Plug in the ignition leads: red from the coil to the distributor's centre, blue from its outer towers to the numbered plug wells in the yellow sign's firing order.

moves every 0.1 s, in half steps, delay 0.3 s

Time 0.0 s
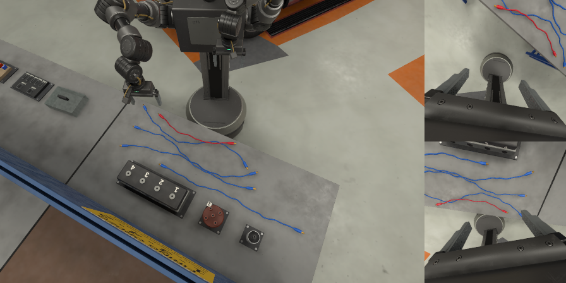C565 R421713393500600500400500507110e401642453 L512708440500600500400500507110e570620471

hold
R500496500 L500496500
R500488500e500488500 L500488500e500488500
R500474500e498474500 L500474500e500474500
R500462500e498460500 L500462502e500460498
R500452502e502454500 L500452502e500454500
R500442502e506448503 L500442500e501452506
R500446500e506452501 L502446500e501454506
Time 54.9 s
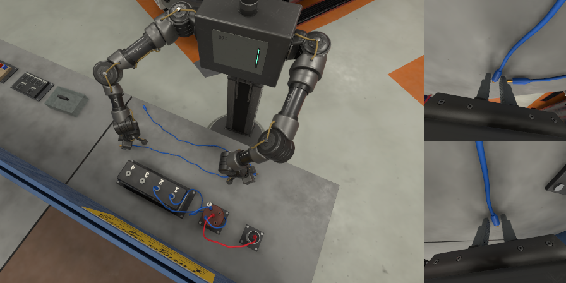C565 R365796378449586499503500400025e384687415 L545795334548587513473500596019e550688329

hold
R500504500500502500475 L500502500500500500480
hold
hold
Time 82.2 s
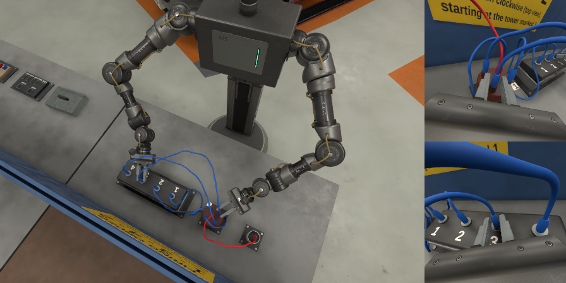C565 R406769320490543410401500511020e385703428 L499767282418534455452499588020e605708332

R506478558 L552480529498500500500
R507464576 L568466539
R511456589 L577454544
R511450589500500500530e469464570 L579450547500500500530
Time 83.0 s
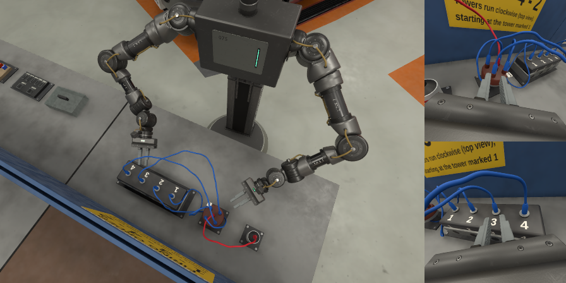C565 R408759342490543410401500511031e377696447 L518758293418535454451500587020e630700337

R501488518 L517488509
R499496506
hold
hold
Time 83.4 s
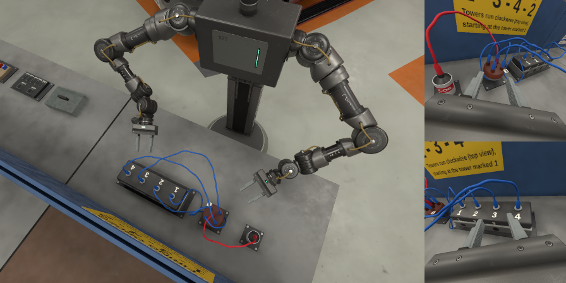C565 R409752352490543410401500511050e375692454 L527751298418534454452500588050e638695340

L500500500
hold
hold
hold
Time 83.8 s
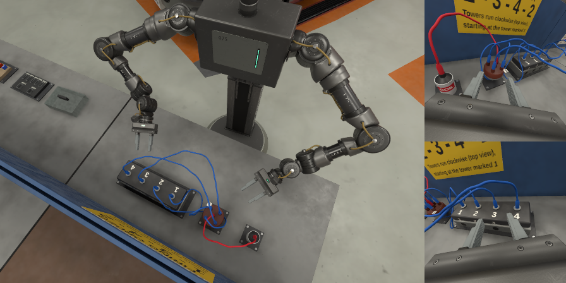C565 R409752352490543410401500511050e375692454 L527751298418534455452500588050e638695340

hold
hold
hold
hold
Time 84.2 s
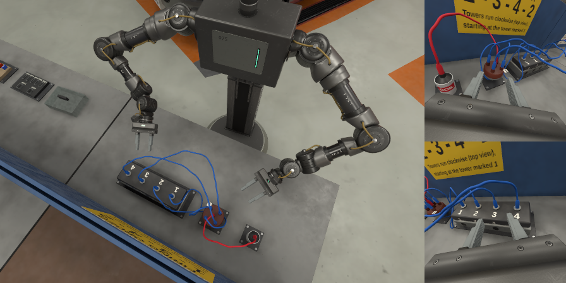C565 R409752352490543410401500511050e375692454 L527751298418534455452500588050e638695340

hold
hold
hold
hold
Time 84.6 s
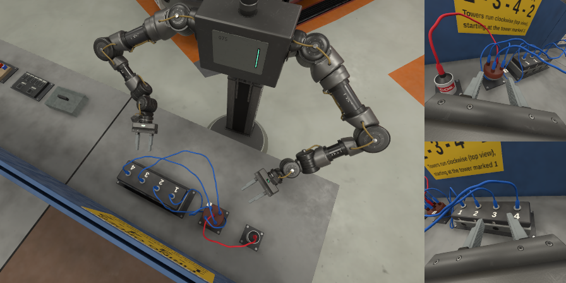C565 R409752352490543410401500511050e375692454 L527751298418534455452500588050e638695340

done
